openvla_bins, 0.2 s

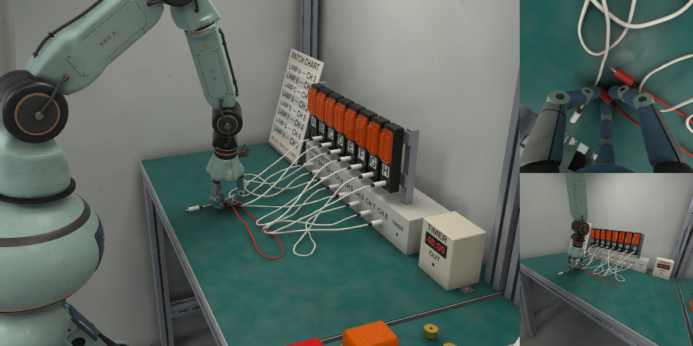R -94 77 1496, -6 84 54, 47 50 -73, 13, tips 0 -18 145, 11 6 147, -11 6 147. Base. Camera 681, -2 -92 -40

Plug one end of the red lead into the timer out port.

128 128 128 128 128 128 0 128 130 127 126 127 127 130 126 126 128 128 128
